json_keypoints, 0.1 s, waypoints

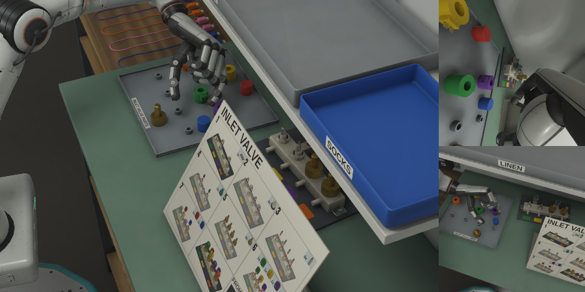R 606 163 98, -36 -69 -63, 87 -48 3, 44, tips 21 21 176, 22 111 178, 9 62 106, -14 57 94, -30 56 84. Base. Camera 407 -1131 1130, 14 72 -68, 98 -22 -3
{"arm": {"points": [649.3, 245.7, 172.9, 578.0, 178.2, 96.9, 633.9, 147.2, 98.9], "thumb": [21.3, 21.3, 176.1], "index": [21.5, 111.5, 177.6], "middle": [8.9, 61.6, 105.6], "ring": [-13.9, 57.4, 93.7], "little": [-30.3, 55.6, 84.2]}, "base": [0.0, 0.0, 0.000]}

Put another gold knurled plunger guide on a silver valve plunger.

{"arm": {"points": [600.6, 263.9, 168.8, 526.4, 200.4, 92.0, 581.5, 167.3, 93.1], "thumb": [21.3, 21.4, 176.1], "index": [21.5, 111.3, 177.6], "middle": [8.9, 61.6, 105.8], "ring": [-14.0, 57.4, 93.2], "little": [-30.1, 56.2, 83.7]}, "base": [0.1, -0.5, 0.000]}
